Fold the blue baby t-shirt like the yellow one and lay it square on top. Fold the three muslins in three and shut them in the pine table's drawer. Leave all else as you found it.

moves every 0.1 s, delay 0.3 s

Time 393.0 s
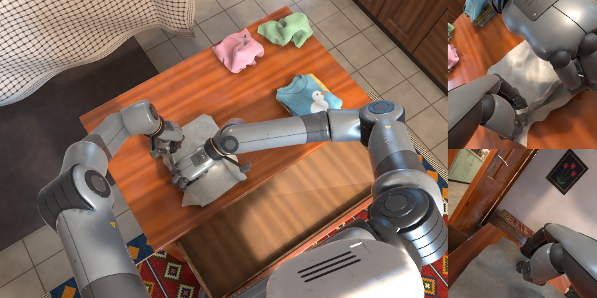C568 R471756322465592480421460454000t517547620i525559624m506556624r487553621e586687337 L455757348465592480421460454000t518455620i525440625m506442625r487447621e441646285

hold
hold
hold
hold
hold
hold
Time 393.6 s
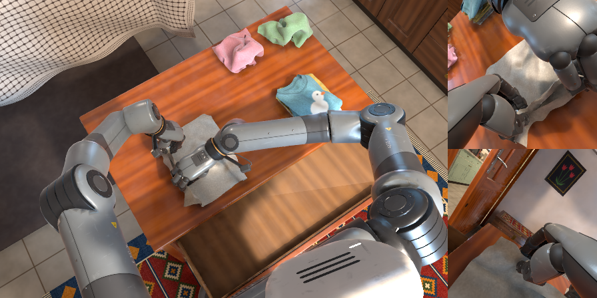C568 R471757322465591480421459454000t517547620i525559624m506556624r487553621e586688336 L456758348464591479421459454000t518455620i525440625m506442625r487447621e442646286

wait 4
R499502500501500499500 L499501500501500499500
R499502499502500498500 L499502499501500497500
R498503498502500496500 L498503498502500496500e486506492
R497504498503500494500e490486510 L497503498503500495500
R496505498504500493500e487483511 L497504498504500493500
R496505498504500493500e486484510 L497503498504500492500
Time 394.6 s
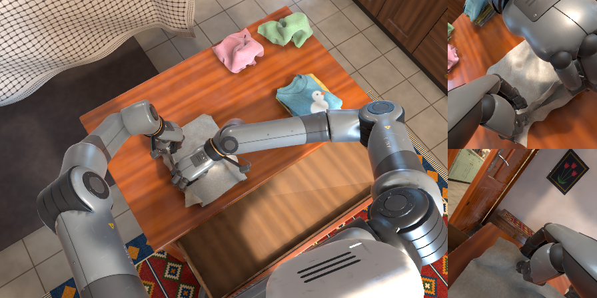C568 R471757322467592481420462453000t517547620i525559624m506556624r487553621e586687337 L456758348467592481420462454000t518455620i525440625m506442625r487447621e440647285

R498504498504500494500e488485509 L497503499504500493500
R499502500504501494500t504522488e491487507 L498502500504500494500t502480491i498519493m500509496
R500501500503500495500t503515493i499485495m500494498r500501500 L500502500503500495500t501485494i499516494m500508497
R501501500502500496500t501499500i500494498m500499500r500504500 L501502500502500496500t501487495i499515495m500507497
R501501501502500497500t500488503i500501500m500503501r499507500 L501501501502500496500t500493497i499512496m500505498r500498500
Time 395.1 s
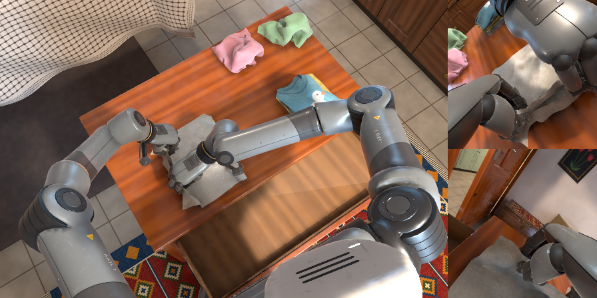C568 R470759321479597488416476451000t517547620i525559624m506556624r487553621e579680341 L454759348479597487416475452000t518455620i525440625m506442625r487447621e432652279

R502501502502500497500t500487503i500501500r500505500 L502501501502500497500t499503501i500505498m500501499r500495500
R503501502502500497500t500483502i501506500m500508500r499507500 L503501502502500497500t499513502i500497499m500496499r499489500
R504501502502500497500t500494501i500502500m500503500r500502500 L504502502502500497500t499511503i500499500m500498500r499494500
R504501502502500496500t500493500i501506500m500506500r499506500 L504501502502500496500t499514502i501492500m500493500r499492500
R505501503502500496500t500499500i500503500m500502500r500503500 L504501502503500496500t500505501i500497500m500497500r500497500
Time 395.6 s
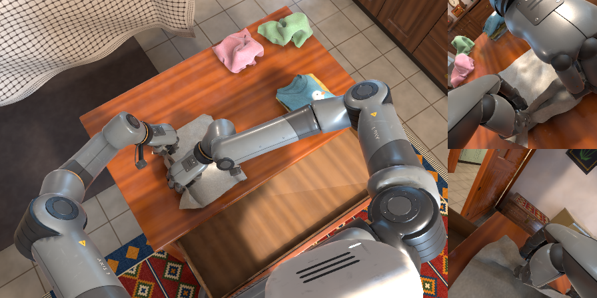C568 R471759322486599492415484451007t517536623i525559625m506559625r486559621e577677343 L456759348486599492415484451000t517458622i524442624m506442625r487444621e428655276

R507501503503500495500t500494500i501507500m500507500r499507500 L506502504503500494500t500508500i501493500m500493500r499493500
R509502504504500493500t500498500i500502500m500502500r500502500 L509502505504500493500t500501499i500498500m500498500r500498500
R511502506505500492500t500493500i501506500m500506500r499506500 L512502506504500493500t500506500i501494500m500494500r499494500
R513501507504500493500t500498500i500502500m500502500r500502500e502488504 L513501508504500493500t500502500i500498500m500498500r500498500
R514501507503500495500t500496500i500504500m500504500r500505500 L514501508503500495500t500505500i500495500m500495500r500495500
